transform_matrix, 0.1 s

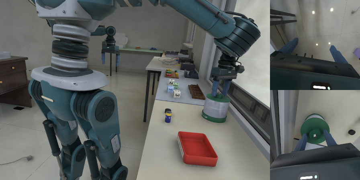R 430 -473 129, -1 0 -100, -78 62 1, 56. L 464 218 168, 0 0 -100, 0 100 0, 110. Base. Camera -394 -492 369, 82 48 -33, 52 -85 6
right matrix: -0.622 -0.783 -0.006 0.430 -0.783 0.622 0.001 -0.473 0.003 0.006 -1.000 0.129; gripper: 0.056
left matrix: -1.000 0.000 -0.001 0.464 0.000 1.000 0.000 0.218 0.001 0.000 -1.000 0.168; gripper: 0.110
base: 0.000 0.000 0.000

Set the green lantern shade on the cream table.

right matrix: -0.621 -0.784 -0.004 0.430 -0.784 0.621 0.001 -0.472 0.002 0.004 -1.000 0.121
left matrix: -1.000 0.000 -0.001 0.463 0.000 1.000 0.000 0.218 0.001 0.000 -1.000 0.168
